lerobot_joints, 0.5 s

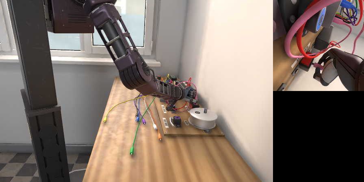R joints 14 28 -35 66 -77 -23 44, 566 -274 62, 69 -63 -36, 69 72 5, 1, tips 14 30 89, 16 48 91, 5 38 53, -9 35 47, -18 35 43. Torso joints 818. Base. Camera -176 -764 420, 55 76 -36, 82 -58 3
{"j1.pos": 13.5, "j2.pos": 27.8, "j3.pos": -35.2, "j4.pos": 66.4, "j5.pos": -77.3, "j6.pos": -22.8, "j7.pos": 43.6, "grip.pos": 1, "thumb_x.pos": 13.9, "thumb_y.pos": 29.9, "thumb_z.pos": 89.4, "index_x.pos": 15.6, "index_y.pos": 48.0, "index_z.pos": 91.0, "middle_x.pos": 5.5, "middle_y.pos": 38.2, "middle_z.pos": 52.9, "ring_x.pos": -8.7, "ring_y.pos": 34.9, "ring_z.pos": 47.3, "little_x.pos": -18.1, "little_y.pos": 34.5, "little_z.pos": 43.2, "t1.pos": 818.3, "forward.pos": 0.0, "left.pos": 0.0, "turn_left.pos": 0.0}

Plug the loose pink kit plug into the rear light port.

{"j1.pos": 13.6, "j2.pos": 27.8, "j3.pos": -35.5, "j4.pos": 65.3, "j5.pos": -80.6, "j6.pos": -22.7, "j7.pos": 48.3, "grip.pos": 0, "thumb_x.pos": 18.6, "thumb_y.pos": 54.7, "thumb_z.pos": 69.8, "index_x.pos": 21.6, "index_y.pos": 22.6, "index_z.pos": 69.6, "middle_x.pos": 5.5, "middle_y.pos": 38.3, "middle_z.pos": 52.9, "ring_x.pos": -8.8, "ring_y.pos": 35.0, "ring_z.pos": 46.9, "little_x.pos": -17.8, "little_y.pos": 34.6, "little_z.pos": 43.4, "t1.pos": 818.0, "forward.pos": 0.0, "left.pos": 0.2, "turn_left.pos": 0.0}
